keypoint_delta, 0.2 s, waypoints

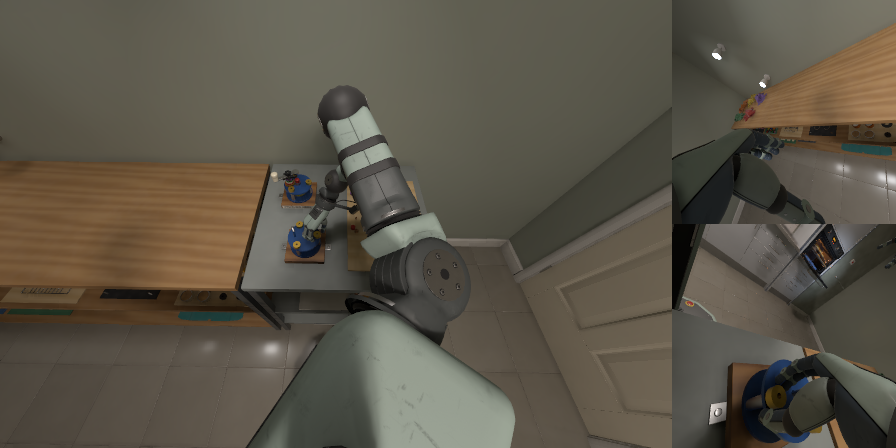R -62 644 405, 0 100 0, -75 0 -66, 33, tips 13 16 105, 20 62 106, 5 62 106, -8 34 56. L -533 312 -29, 0 100 0, 81 0 -59, 81, tips 13 10 103, 18 -89 104, 3 -89 105, -11 -90 102. Base. Head -54 55. Camera 734, 0 82 57, 100 0 0

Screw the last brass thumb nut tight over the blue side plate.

R500499500499501500502501497t500501499i500500500m500500500r500500500 L501499499500501501500501501 B500500499 E503499
